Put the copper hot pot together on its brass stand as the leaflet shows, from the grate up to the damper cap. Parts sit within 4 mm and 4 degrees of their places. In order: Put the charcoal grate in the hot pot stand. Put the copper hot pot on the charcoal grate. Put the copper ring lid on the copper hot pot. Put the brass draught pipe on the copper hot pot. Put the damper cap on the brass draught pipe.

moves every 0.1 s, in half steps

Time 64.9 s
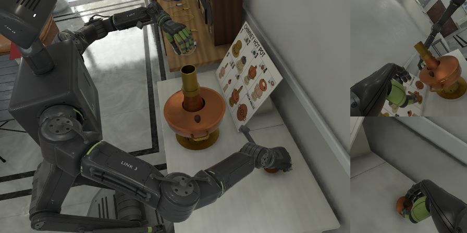C547 R556716379499598519596496526028t515525624i521567625m504568625r487567622l472570609e477643318 L482658488531585456451553569042t515482625i521425625m504425625r487424622l473422609e385642532

Rt500503500i500495500m500496500r500494500l500495500
Rt500503500i500495500m500496500r500494499l500495500
Rt500503500i500495500m500496500r500494499l501495500
Rt500503500i500495500m500496500r500494500l501495500
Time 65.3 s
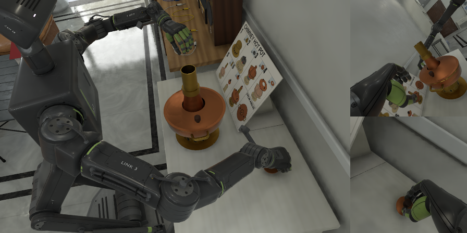C547 R556716379499598519596496526020t515528624i521562626m504563625r487559621l472563609e477643318 L482658488531585456451553569042t515482625i521425625m504425625r487424622l473422609e385642532

Rt500504500i500499500m500496500l500495500
Rt500499500m500495500r500495500l500495500
Rm500498500r500494500l500495500
Rt500506499i500495499m500500499r500499500l500498500
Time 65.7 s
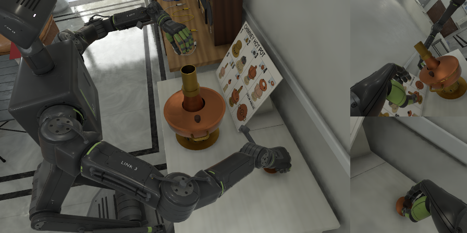C547 R556715379499598519596496526019t515527624i521561626m504560626r487552622l472557609e477643318 L482658488531585456451553569042t515482625i521425625m504425625r487424622l473422609e385642532

Rt501513497i500493498m500500499
Rt501511497
Rt501510497m500498499
Rt501509498i499493498m500497499
hold
Rt501510498
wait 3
R498498500t502511497i499492498
hold
hold
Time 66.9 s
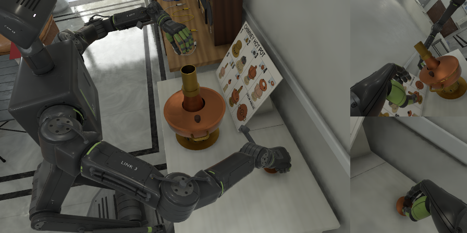C547 R556715380499598519596496526016t515530624i521560626m504561625r487554622l472557609e477643318 L482658488531585456451553569042t515482625i521425625m504425625r487424622l473422609e385642532

R498486500t502512497i500492497m500497499
R498470502
R492446506500494500500
R481426511500488500500i499491497
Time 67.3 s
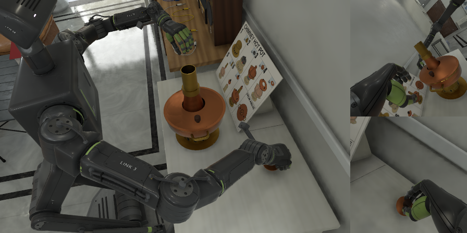C547 R555710380498598519596496528016t515530624i522560626m504561625r487554622l472557609e477640316 L482658488531585456451553569042t515482625i521425625m504425625r487424622l473422609e385642532

R471410518502482500500t502513496m501496498
R460408526502478500500
R454410531500478500500
R450412533500478502500
